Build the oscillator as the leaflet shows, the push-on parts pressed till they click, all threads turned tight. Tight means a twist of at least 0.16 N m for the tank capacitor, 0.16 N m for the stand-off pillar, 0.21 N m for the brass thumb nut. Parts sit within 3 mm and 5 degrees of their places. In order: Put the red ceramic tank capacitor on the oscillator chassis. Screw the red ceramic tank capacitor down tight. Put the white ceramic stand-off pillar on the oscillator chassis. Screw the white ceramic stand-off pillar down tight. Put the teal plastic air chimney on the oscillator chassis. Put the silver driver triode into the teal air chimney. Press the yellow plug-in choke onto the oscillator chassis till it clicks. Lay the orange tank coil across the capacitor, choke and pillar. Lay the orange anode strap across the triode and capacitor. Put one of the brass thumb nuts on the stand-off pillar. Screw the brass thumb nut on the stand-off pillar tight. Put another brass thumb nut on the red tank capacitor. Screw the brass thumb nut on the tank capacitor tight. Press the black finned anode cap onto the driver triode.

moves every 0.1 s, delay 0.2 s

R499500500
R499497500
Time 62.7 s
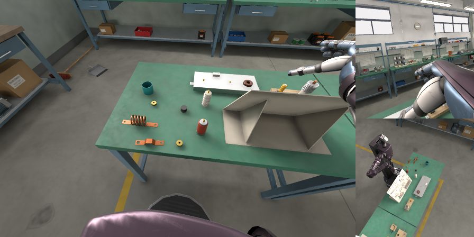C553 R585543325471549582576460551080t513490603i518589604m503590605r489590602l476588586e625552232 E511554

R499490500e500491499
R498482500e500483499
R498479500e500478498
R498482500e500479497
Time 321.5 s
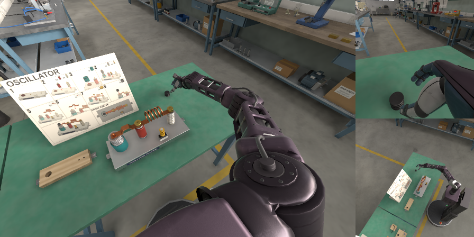C552 R498627406439579508514500599047t512510605i520569605m506569605r492534555l482533550e560581325 E468552

R486516500
R491510500
hold
hold
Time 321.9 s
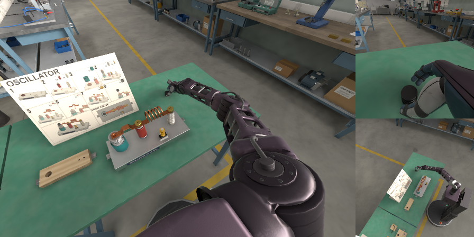C552 R491635406439579508513500599047t512510605i520569605m506569605r492534555l482533550e552585325 E468552

R500499499
hold
hold
R499498498501500499500t500505500i500495500m500495500
hold
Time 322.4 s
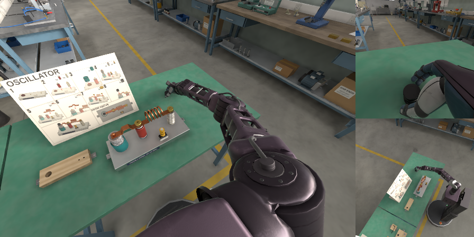C552 R490637407439579508514500599047t512510605i520569605m506569605r492534555l482533550e550586325 E468552

R500499498i500495500m500495500
Rt500504500i500495500m500495500
Rt500505500i500495500m500495500
R500499498i500495500m500495500
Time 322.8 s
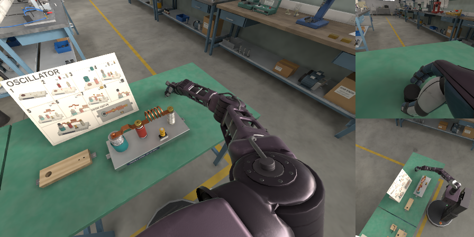C552 R490637406439579509514499599038t512514605i519565605m505564605r492534555l482533550e550586325 E468552

Rt500505500i500495500m500495500
Rt500506500i500495500m500499500
Rt500501499i500495500
Rt500506499i500499500m500497499
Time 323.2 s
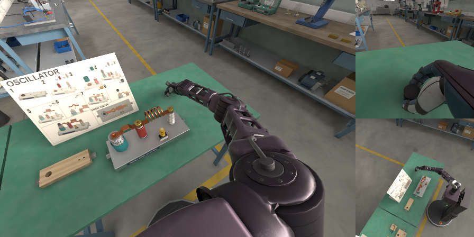C552 R490637406439579509514499599028t512518605i520559605m506559606r492534555l482533550e551586325 E468552

Rt501512497i500497499m500493498r500500498l500500498
R500498499t501514497i499496498
R500491499t501512497r500500497l501500498
R498481498i499494499m499493498l501500498
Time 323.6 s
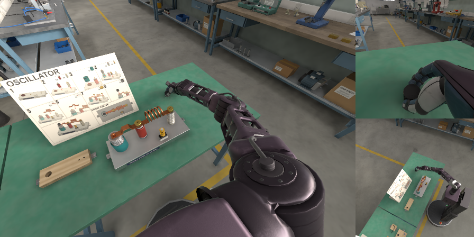C552 R490637406439579509514499599026t512519605i520558606m506559605r492534555l482533550e551586325 E468552

R491471497500498500500t501512497r500500498
R482465494500496500500r500500498l500500498
R474463486500494500500t501513497r500500498l500500498
R469462476500493500500r500500498e505486505
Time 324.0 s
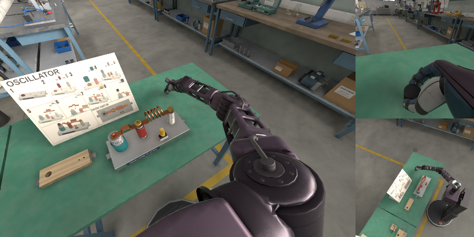C552 R489630406439579508513499599025t512520604i520557605m505558606r492534552l483533547e552584326 E468552

R469466468500493500500t501514497i499493498m500492498r500500498l500500498
R469469464500493500500t501515496i499492498m500492497r500501498
R470472460500492500500t501516496m500491497l500501498
R470475457499492500500r500501499
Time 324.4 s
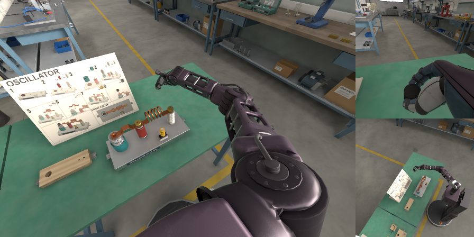C552 R477616398439579503504499600025t512520604i520557605m505558606r492533550l482533545e554579327 E468552

R472479455499493500500m500492497r500501499
R472481454500492500500
R473483453500492500500e495498502
R474484452499492500500e493498502
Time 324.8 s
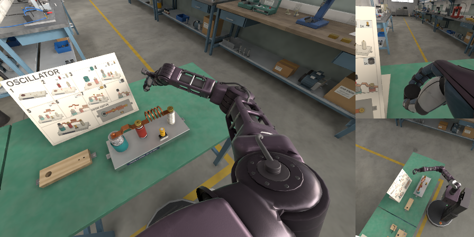C552 R466605381439579497494499600025t512520604i519557605m505558605r492535548l482534543e554578328 E468552

R476486450499492500500r499501499l500501500e491499502
R477488449500493501500e489502501
R478491448500493500500e487503501
R479493447499492500500
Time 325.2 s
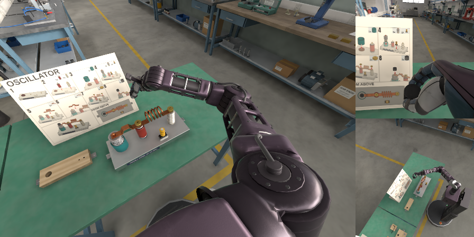C552 R455599361440579490483500599025t512520604i519557605m505558605r492535548l482534543e551577329 E468552

R482496446499492500500
R485499446500492500500e486502501
R489504448500493500500e488497502
R494508452500493500500e491493503
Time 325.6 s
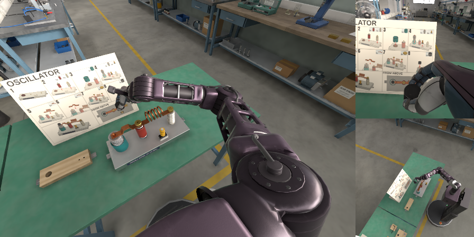C552 R447596340441579484474500596025t512520604i519557605m505558605r491536547l482535543e545580329 E468552

R499510461500494500500e496497501
R502511471499496500500
R502507483
R501503493500499500500
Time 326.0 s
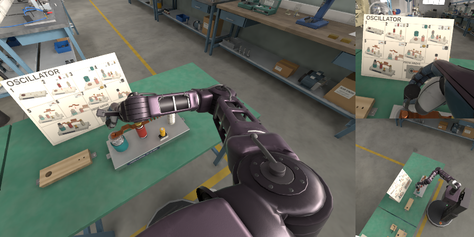C552 R445599320443579479465499594025t512520604i519557605m505558605r491536547l482535543e541578330 E468552

hold
hold
hold
hold
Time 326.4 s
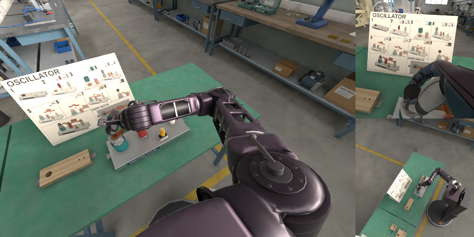C552 R446601316443579478463500593025t512520604i519557605m505558605r491536547l482535543e541580329 E468552

hold
hold
R500500499
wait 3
R499501499
R499502499
R499504498
R499504498
R499504498
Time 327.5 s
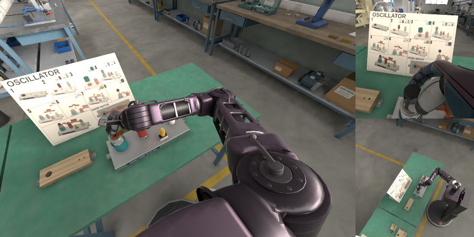C552 R446602316443579478463500593025t512520604i519557605m505558605r491536547l482535543e542580329 E468552

R499504499
R500505499
R500505499
R500505499
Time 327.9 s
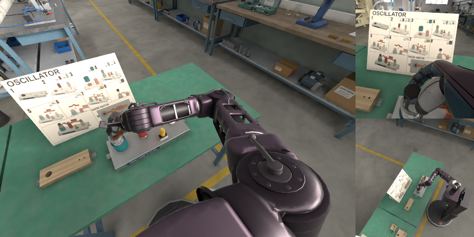C552 R445603316443579477463500593025t512520604i519557605m505558605r491536547l482535543e542581328 E468552

R499504499
R499504499
R499504499
R500505499
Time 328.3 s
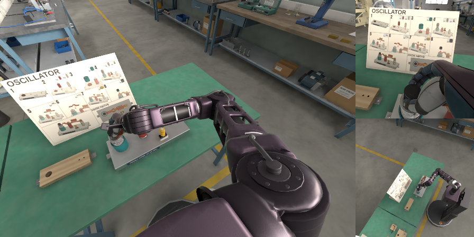C552 R445606316443579477463500593025t512520604i519557605m505558605r491536547l482535543e542583328 E468552

R500505499
R500505499500500499500
R499499499
hold
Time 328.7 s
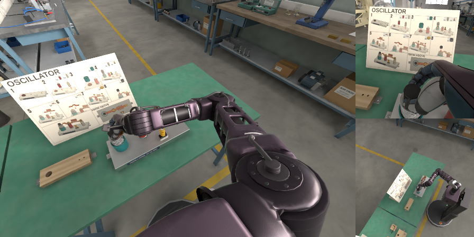C552 R445607316443579478463499593025t513520604i520557605m506558605r491536547l482535543e542584327 E468552

R499500499500500500500
hold
hold
hold
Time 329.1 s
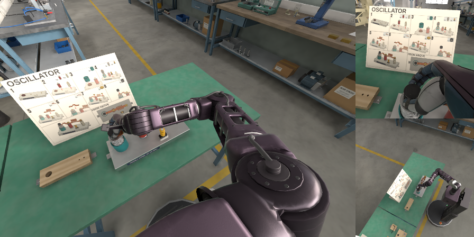C552 R445607316443579478463500593025t513520604i520557605m505558605r491536547l482535543e542583327 E468552

R500501499t501520495i499490497m500490497
R500502499t503531488i498484494m499484494r500500501
R500504499t504539482i498480492m499480491
R499506499t504539481r500501500
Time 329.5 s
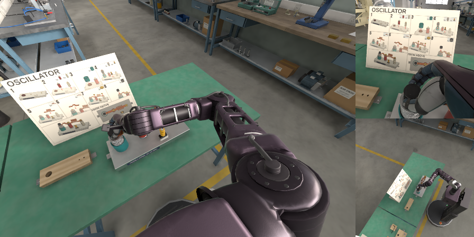C552 R445607316443579478463499593024t513520604i520556605m506558605r491536547l482535543e542584327 E468552

R500508499i497480492
R499510499r500500499
R499512500
R499514499t504539480i497481493
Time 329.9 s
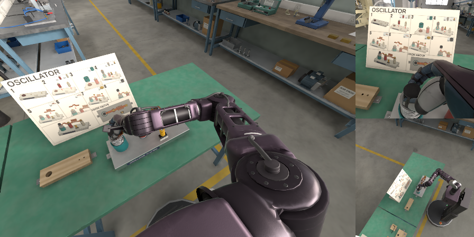C552 R445607316442579478463499593023t514521604i520556605m507557605r491537547l482535543e542584327 E468552

R499515500
R499516500
hold
hold
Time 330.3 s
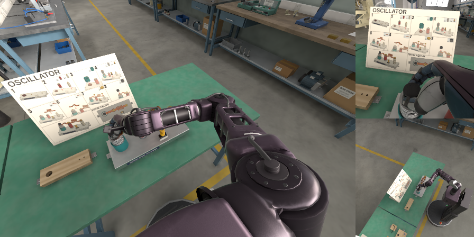C552 R445608317443579479462497593023t515521604i520556605m507557605r491536547l482535543e542585328 E468552

R498512500
R499507499
R499503499
R499499500
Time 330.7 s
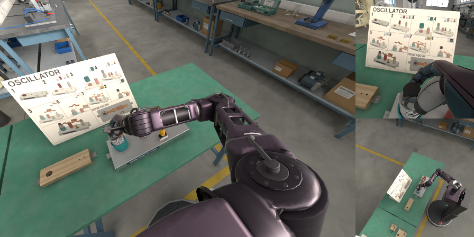C552 R445608317443580479462497593023t516521604i520556605m507557605r491536547l482535543e542584328 E468552

R499496500
R499494500
R499494500
hold
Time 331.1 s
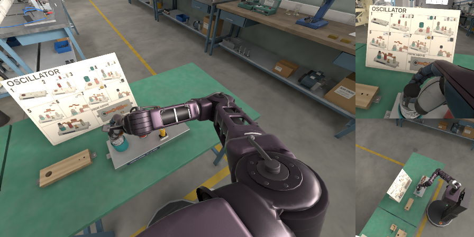C552 R446607316444580478463499593023t514521604i519556605m507557605r491536547l482535543e542584327 E468552

hold
R500496499t503522493i499490497m499490496
R501496500t501500500i500499500m500499500
R504491501t500498500i500502500m500502500
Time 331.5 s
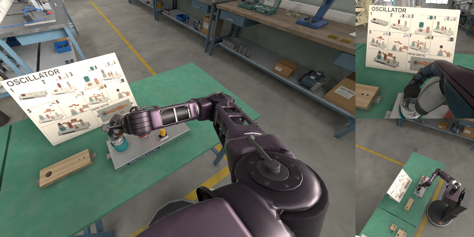C552 R445607316444579478463500593023t513521604i519556605m507557605r491536547l482535543e542584327 E468552

R510484503t500497500i500504500m500504500
R517475505t500491499i500510500m500511500r500500501l500500501e517480507
R522468507t500480499i500522500m500521500r500497503l500500503e521468509
R523459508m499518500r500498505l500499503e523457510
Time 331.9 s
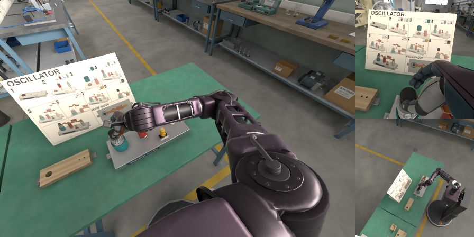C552 R448602317443579478463499593031t513517605i519559605m506561605r491536547l482535543e544582328 E468552

R521453507t500489500r500499503l501498505e524450509
R519451506r500500502l501498503e522449505
R517452506r500500502l501499502e522453501
R515462505l500500502
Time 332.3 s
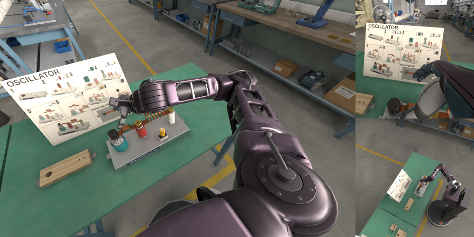C552 R457585321443579478463499593069t512498604i519580605m506580605r491534551l482533548e553566331 E468552

R513473504r500500502
R507487502r500500502
hold
R499499499r500500501
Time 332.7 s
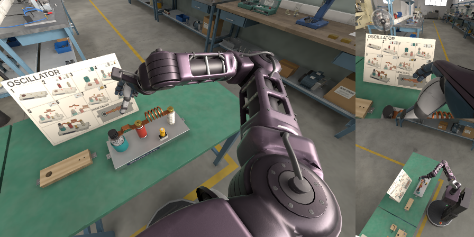C552 R463571323443579478463499593070t512498604i519580605m506581605r491534554l482533550e560552331 E468552

hold
hold
hold
hold
